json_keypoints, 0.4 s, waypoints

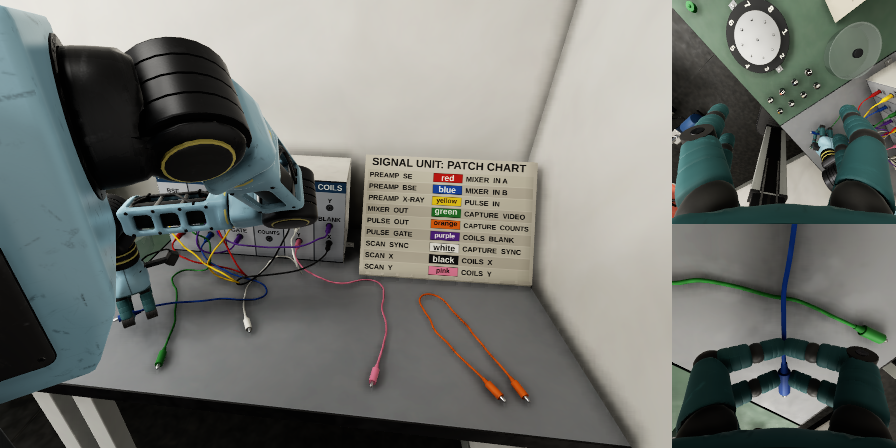R 362 -125 28, 0 -3 -100, -100 -5 0, 0, tips 19 -5 108, 19 6 108, -19 11 107, -19 -11 108. L 547 107 361, 0 0 -100, 29 -96 0, 112, tips 19 66 131, 19 -66 131, -19 -66 131, -19 66 131. Base. Camera -256 -198 520, 76 -44 -48, -49 -87 3
{"right": {"points": [361.2, -121.1, 147.5, 371.7, -124.6, 27.5, 351.7, -125.6, 27.5], "thumb": [18.6, -4.7, 107.7], "index": [18.6, 5.6, 107.8], "middle": [-18.6, 10.9, 107.3], "ring": [-18.6, -10.6, 107.6]}, "left": {"points": [547.7, 107.1, 481.3, 566.6, 44.0, 361.3, 528.0, 169.9, 361.3], "thumb": [18.6, 66.1, 131.0], "index": [18.6, -66.1, 131.0], "middle": [-18.6, -66.1, 131.0], "ring": [-18.6, 66.1, 131.0]}, "base": [0.0, 0.0, 0.000]}

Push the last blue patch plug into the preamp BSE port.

{"right": {"points": [375.0, -119.4, 190.5, 382.9, -126.9, 70.6, 364.1, -119.4, 70.6], "thumb": [18.6, 5.8, 98.5], "index": [18.6, -10.1, 93.8], "middle": [-18.6, -4.6, 94.1], "ring": [-18.6, 5.0, 95.1]}, "left": {"points": [547.5, 107.0, 481.3, 566.4, 44.0, 361.2, 527.8, 169.9, 361.3]}}
